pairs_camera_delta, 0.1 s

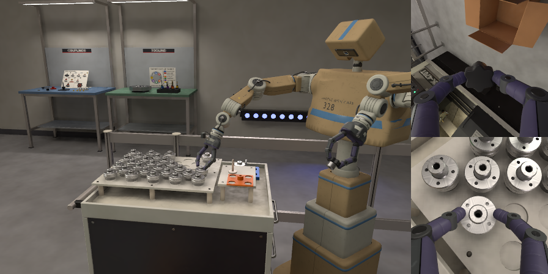R -16 132 1409, -43 90 -10, -62 -21 76, 38, tips 0 -27 146, 0 27 146. L 433 77 1013, -62 77 -13, 76 63 15, 33, tips 0 25 145, 0 -25 146. Base. Camera 623, 0 -96 -27

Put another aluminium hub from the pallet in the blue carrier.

R: position x=+1 y=+0 z=+1 grip=+1 thumb thumb_x=+0 thumb_y=-1 thumb_z=+0 index index_x=+0 index_y=+1 index_z=+0 | L: position x=+0 y=+0 z=+0 rotation rx=-0.1 ry=+0.0 rz=-0.1 grip=-15 thumb thumb_x=+0 thumb_y=-23 thumb_z=-10 index index_x=+0 index_y=+34 index_z=-15 | base forward=+0 left=+0 turn_left=+0.0
